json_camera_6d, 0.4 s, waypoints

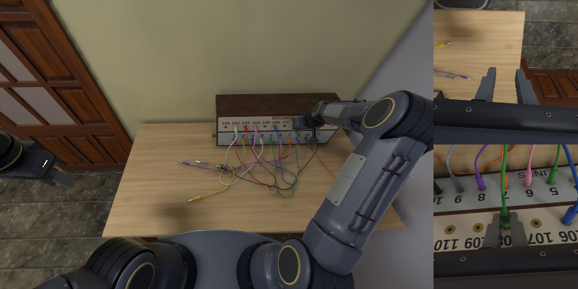R 380 -77 832, -1 15 99, -100 2 -2, 12. L -384 90 425, 0 52 85, -100 -4 2, 28. Base. Head 0 52. Camera 774, 0 -62 -79
{"right": {"position": [0.380, -0.077, 0.832], "rotation": [0.025, 0.988, -0.153, -1.000, 0.022, -0.018], "gripper": 0.012}, "left": {"position": [-0.384, 0.090, 0.425], "rotation": [-0.044, 0.851, -0.523, -0.999, -0.038, 0.023], "gripper": 0.028}, "base": [0.000, 0.000, 0.000], "head": [0.001, 0.909]}

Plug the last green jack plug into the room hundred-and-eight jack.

{"right": {"position": [0.380, -0.092, 0.841], "rotation": [0.024, 0.991, -0.132, -1.000, 0.022, -0.015], "gripper": 0.000}, "left": {"position": [-0.384, 0.089, 0.425], "rotation": [-0.044, 0.850, -0.525, -0.999, -0.037, 0.024], "gripper": 0.028}, "base": [0.000, 0.000, 0.000], "head": [0.001, 0.909]}
